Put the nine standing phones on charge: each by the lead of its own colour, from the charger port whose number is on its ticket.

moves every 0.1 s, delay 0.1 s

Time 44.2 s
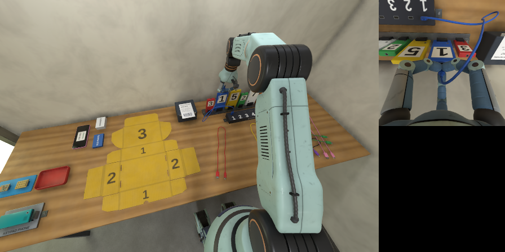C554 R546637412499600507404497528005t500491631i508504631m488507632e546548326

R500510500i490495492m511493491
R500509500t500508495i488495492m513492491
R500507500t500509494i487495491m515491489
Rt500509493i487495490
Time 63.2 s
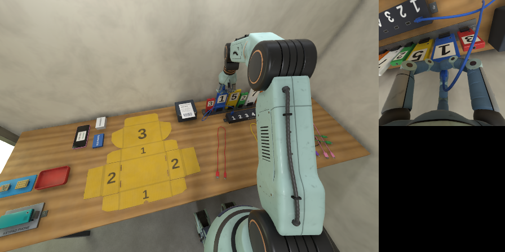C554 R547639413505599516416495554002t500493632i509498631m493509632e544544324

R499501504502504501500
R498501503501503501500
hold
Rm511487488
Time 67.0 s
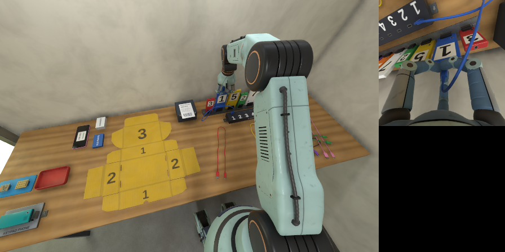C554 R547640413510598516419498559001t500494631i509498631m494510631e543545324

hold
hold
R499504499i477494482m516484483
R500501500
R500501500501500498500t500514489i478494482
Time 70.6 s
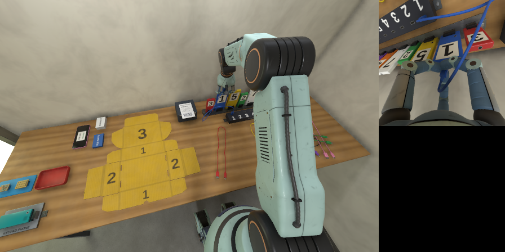C554 R548640413516597521419501559002t500494632i509498631m495510631e542542322

Rt500496500i503502500m496501500
R500500501498497500500t500491500i506506500m491502500
R499499501495494501500i506507500m489502500
R498499500491489504500i504509501m493499501
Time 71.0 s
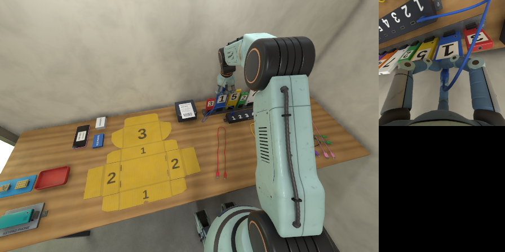C554 R547639413515597518417502555016t500485632i515502631m487512631e542544323

R497498499489484506500t500497500i503507501m498497501
R497496499489484507500i500505501
R498493499491486507500i499502500
R498493500493489505500m500499500
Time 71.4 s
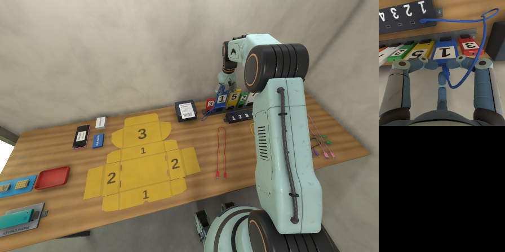C554 R546638412503600505406501535020t500482632i517509632m485509632e545549327

R499494500495493503500t500505500i496498500m504497500
hold
R500500500i496498500
R500502500500500500500t500504500i496498500m504498500
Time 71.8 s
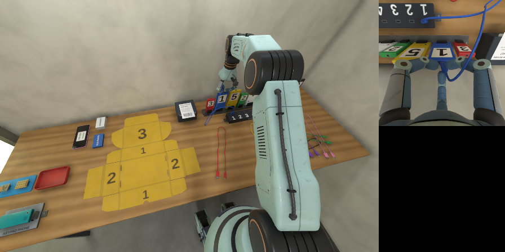C554 R545636412500600500404500529013t500486632i514508632m488507632e546552328

Rt500504500i496498500m500500501
R500502500t500504500i501500500
Rt500504500i501501500m499501500
R500502500t500500501i499500499m501500499
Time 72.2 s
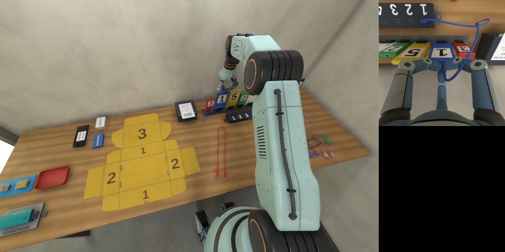C554 R545637412500600500404500529008t500491632i512507633m488507633e546552329

R500502500t500506495i488493492m512493491
R500502500t500513489i479488482m521488482
R500503500t500519483i474485474m526485474
R500505500
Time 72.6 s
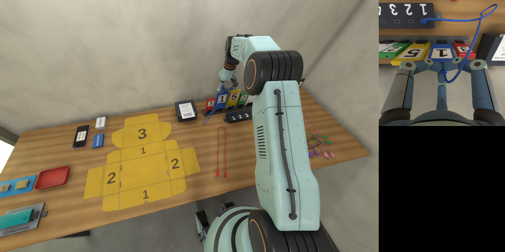C554 R545637412500600500404500529005t500492632i511505631m490506632e546552329

R500509500
R500513500
R499515500
R498513499t500516487i476492479
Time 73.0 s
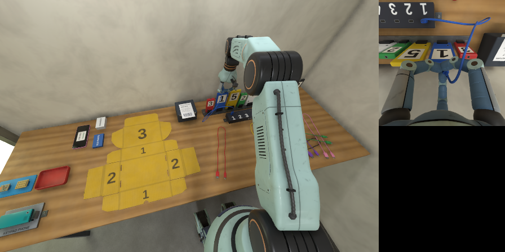C554 R546639413500600501404500529001t500494629i509499629m492508631e546553329

hold
R496511497m523483476
hold
hold
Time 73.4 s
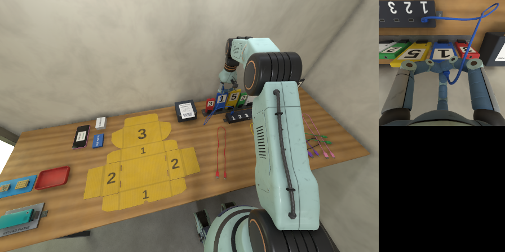C554 R546640413500600502404499529001t500494629i509499629m492508630e546553329

hold
hold
hold
hold
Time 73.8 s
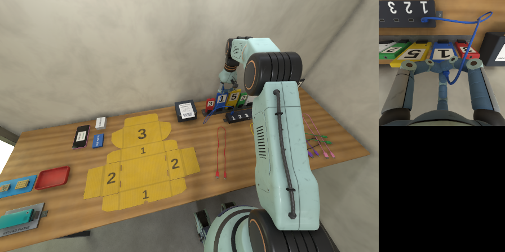C554 R546640413500600501404499529001t500494629i509499629m492508630e546553329

hold
hold
hold
hold
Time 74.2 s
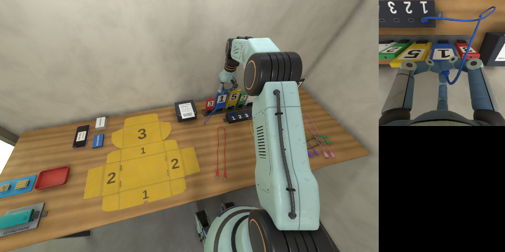C554 R546640413500600501404499529001t500494629i509499629m492508630e546553329

hold
R496509497
R498506499
R500503500i477493479m523484477
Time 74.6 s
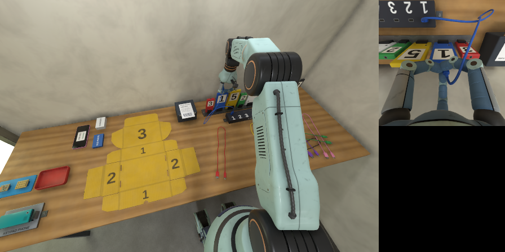C554 R546640413500600501404499529001t500494630i509499629m492508631e546554330

R500502500t500510492i483496486m517487484
R499501500t500497499i496503497m503495496
Rt500488503i506509502m493501501
R499500499t500487503i508511503m491502501
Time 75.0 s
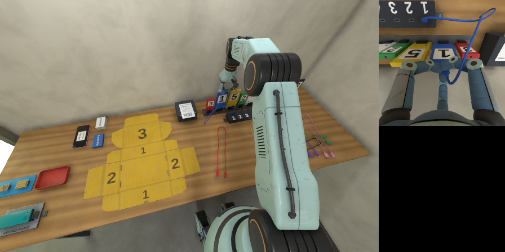C554 R547639413500600500404500529003t500491630i510499629m491507631e546554330

R500498500i508511504m490503502
R500497501i506508503m494502502
R500498500i503505502m498501501
Ri500501500m501500500
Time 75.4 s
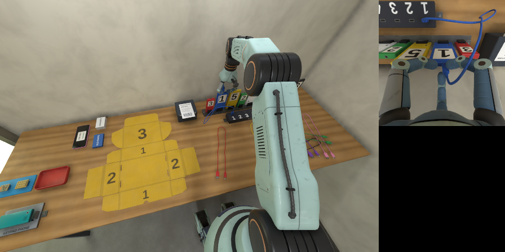C554 R547639413500600500404500529023t500481633i518511633m483510633e546554329

Ri499499500
hold
hold
hold
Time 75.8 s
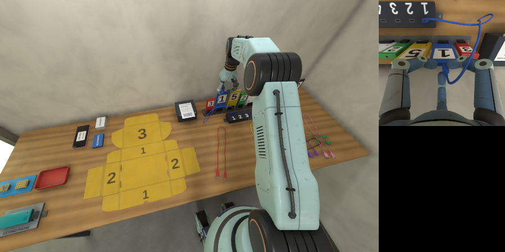C554 R547639413500600500404500529022t500481633i517510633m484510633e546554329

hold
hold
R498494500
R497489499
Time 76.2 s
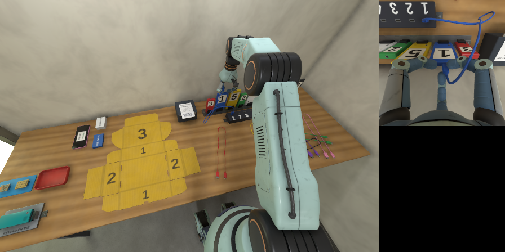C554 R547638413500600500404500529022t500481633i517510633m484510633e546553329

R497489499
R498493499t500505500i495497500m504497500
hold
Rm504498500
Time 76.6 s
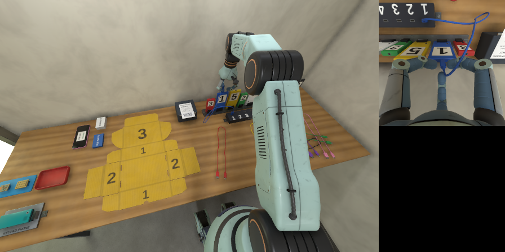C554 R545634413500600500404500529018t500483633i515509633m485508633e546552328

R500501500t500504500i495497499m505498500
Rt500504500i495497500m505498500
R500502500t500504500m504497500
R500503500t500505500i496497500m504497500
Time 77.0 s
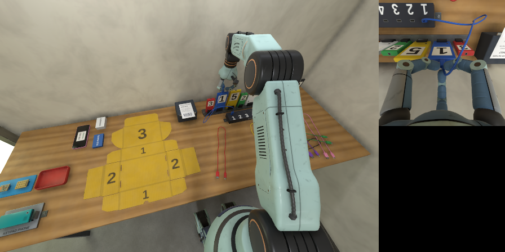C554 R545634413500600500404500529006t500489633i509506633m491506633e546552328

R500505500t500505500i495497500m500499500
R500509500t500501500m500500499
R500513499t500500499i496498500
R500516500i496498501
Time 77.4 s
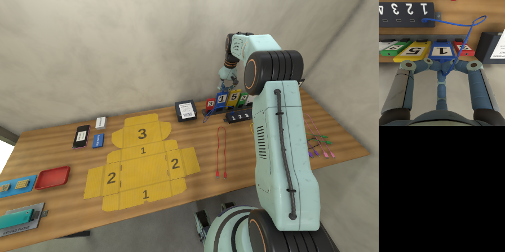C554 R545635413500600501404500529002t500490633i505503631m489505633e546552329

Rm501501500
R501515501i498499503
Rt500501500m501502501
hold
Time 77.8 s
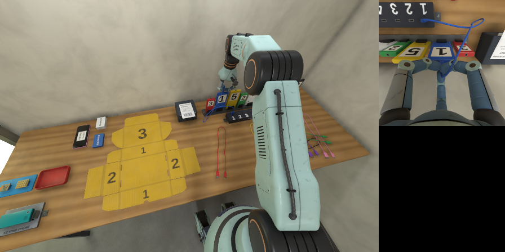C554 R545636413500600501404499529002t500489633i504502629m489505632e546552329

R501513501t500502499i501501503m502501500
R501508501t500504497i499500500m505498497
R500503501i499500501m505498497
R500501501t500501499i502501502m502499498
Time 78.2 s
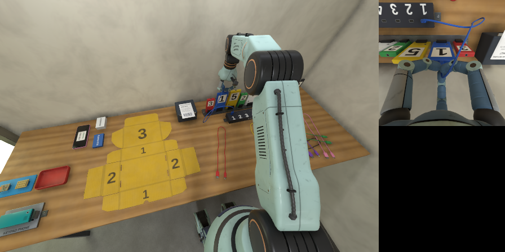C554 R545636412500600500404500529002t500489632i504502629m490506632e545552329

R500500500t500496500i507504503m498502500
Rt500492500i511507503m494503500
R500500500i511507503m494504501
R500498500i510506503
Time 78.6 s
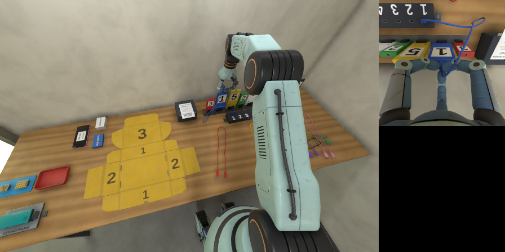C554 R545635412500600500404500529016t500483632i513507631m486508632e546552328

R500497500i505503501
Ri501501500
hold
Ri499499500
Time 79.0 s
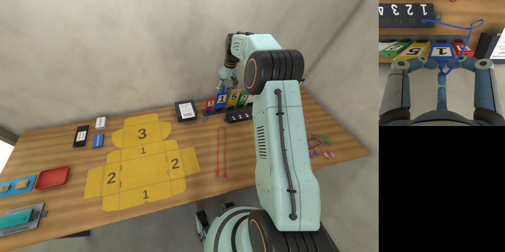C554 R545635412500600500404500529022t500481632i517510633m484510632e546552328

hold
R500497500
R500486500
R500474500
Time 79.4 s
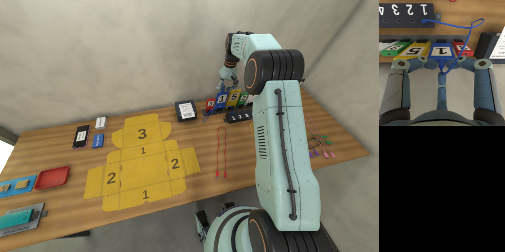C554 R545632412500600500404500529021t500481632i516509633m484510632e546551328

R500467498
R501465492
R503466478499500500500
R503471463499502500500
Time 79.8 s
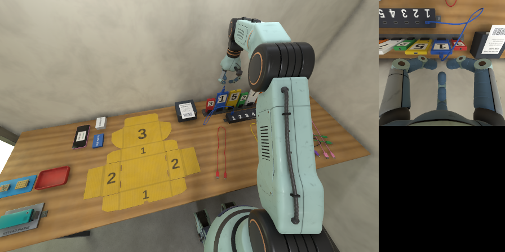C554 R546618408500600500404500529021t500481632i516509633m484510632e546542322

R500479453499512500500
R497489450498523500500t500498500i502501500m498501500
R492499454497534500500
R489506461496540500500
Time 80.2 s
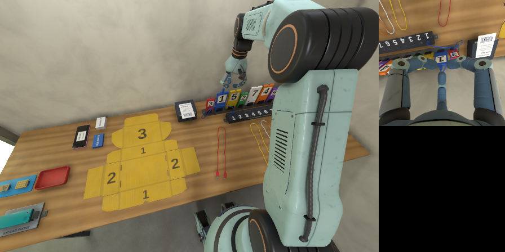C554 R544613385499600498423501563024t500480632i518510633m482510633e545525306

R487510466496542499500
R487512468496543499500
R487512468496544498500
R487511468496544498500
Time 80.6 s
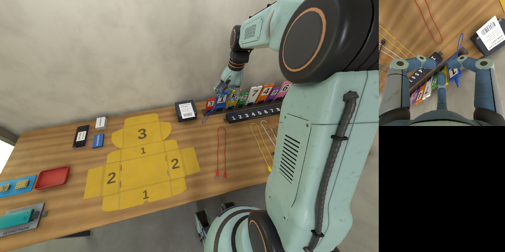C554 R539617373499600494468505595025t500479632i518510633m482511633e543519298

R486511468496543498500
R486511468497543497500
R487511469497542496500
R487511468497542496500
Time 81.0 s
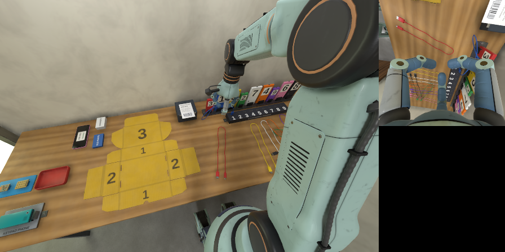C554 R533622359498600491532509594025t500479632i518510633m482511633e541515291

R487511469497542497500
R487511468497542496500
R487511468496541496500
R487511468496541495500
